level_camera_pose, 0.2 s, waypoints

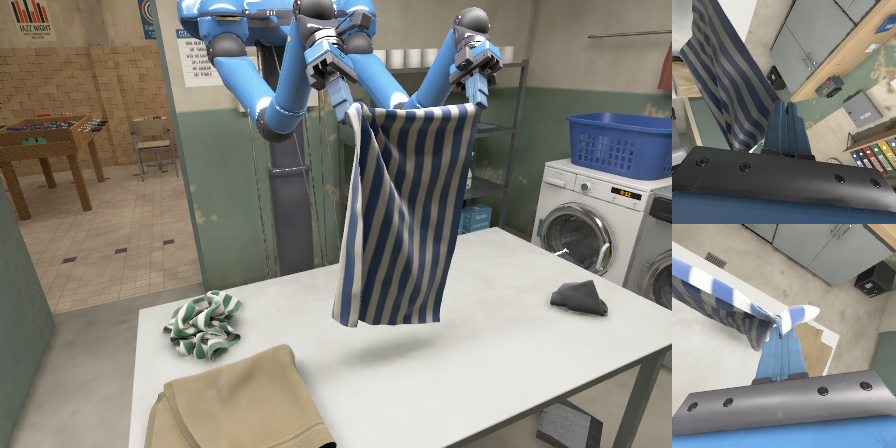R 15 92 708, 24 79 -56, -50 -40 -77, 3. L 281 92 812, -10 66 -74, 60 -55 -58, 2. Base. Camera 1476, -1 39 92, 100 3 0
R504523427524579444450460423003 L570523453490566426560445442002 B500500500

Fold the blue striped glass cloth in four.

L570523453490566426560445442000
